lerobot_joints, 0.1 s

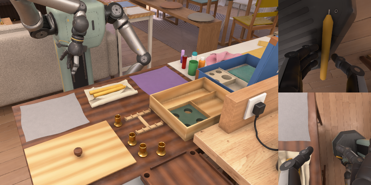R joints 140 22 -115 131 -80 37 8, 369 -181 904, -2 -35 -94, -100 6 0, 56, tips 0 -38 145, 23 102 129, 0 36 146, -23 102 129. L joints 36 24 -124 85 -24 -44 25, 169 130 279, 1 0 -100, 41 91 0, 32, tips 0 26 145, 23 -24 146, 0 -24 146, -23 -24 146. Torso joints 537. Base. Camera 1503 -515 1505, -70 46 -55, 55 83 0
{"right_j1.pos": 140.3, "right_j2.pos": 21.8, "right_j3.pos": -114.9, "right_j4.pos": 130.7, "right_j5.pos": -79.8, "right_j6.pos": 37.4, "right_j7.pos": 8.0, "right_grip.pos": 45, "right_thumb_x.pos": 0.0, "right_thumb_y.pos": -37.9, "right_thumb_z.pos": 145.1, "right_index_x.pos": 23.0, "right_index_y.pos": 102.4, "right_index_z.pos": 129.0, "right_middle_x.pos": 0.0, "right_middle_y.pos": 36.1, "right_middle_z.pos": 146.3, "right_ring_x.pos": -23.0, "right_ring_y.pos": 102.3, "right_ring_z.pos": 128.9, "left_j1.pos": 35.8, "left_j2.pos": 24.1, "left_j3.pos": -123.9, "left_j4.pos": 85.3, "left_j5.pos": -24.0, "left_j6.pos": -43.9, "left_j7.pos": 25.2, "left_grip.pos": 25, "left_thumb_x.pos": 0.0, "left_thumb_y.pos": 25.8, "left_thumb_z.pos": 144.8, "left_index_x.pos": 23.0, "left_index_y.pos": -23.7, "left_index_z.pos": 146.4, "left_middle_x.pos": 0.0, "left_middle_y.pos": -24.0, "left_middle_z.pos": 146.3, "left_ring_x.pos": -23.0, "left_ring_y.pos": -23.8, "left_ring_z.pos": 146.3, "t1.pos": 536.8, "forward.pos": 0.0, "left.pos": 0.0, "turn_left.pos": 0.0}

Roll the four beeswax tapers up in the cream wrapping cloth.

{"right_j1.pos": 140.3, "right_j2.pos": 21.8, "right_j3.pos": -114.9, "right_j4.pos": 130.7, "right_j5.pos": -79.8, "right_j6.pos": 37.4, "right_j7.pos": 8.0, "right_grip.pos": 45, "right_thumb_x.pos": 0.0, "right_thumb_y.pos": -38.2, "right_thumb_z.pos": 145.2, "right_index_x.pos": 23.0, "right_index_y.pos": 102.5, "right_index_z.pos": 128.9, "right_middle_x.pos": 0.0, "right_middle_y.pos": 36.6, "right_middle_z.pos": 146.4, "right_ring_x.pos": -23.0, "right_ring_y.pos": 102.6, "right_ring_z.pos": 128.7, "left_j1.pos": 35.6, "left_j2.pos": 23.8, "left_j3.pos": -124.0, "left_j4.pos": 84.6, "left_j5.pos": -23.6, "left_j6.pos": -43.5, "left_j7.pos": 25.0, "left_grip.pos": 26, "left_thumb_x.pos": 0.0, "left_thumb_y.pos": 25.2, "left_thumb_z.pos": 144.4, "left_index_x.pos": 23.0, "left_index_y.pos": -24.1, "left_index_z.pos": 146.8, "left_middle_x.pos": 0.0, "left_middle_y.pos": -24.3, "left_middle_z.pos": 146.4, "left_ring_x.pos": -23.0, "left_ring_y.pos": -23.7, "left_ring_z.pos": 146.5, "t1.pos": 536.8, "forward.pos": 0.0, "left.pos": -0.1, "turn_left.pos": 0.0}
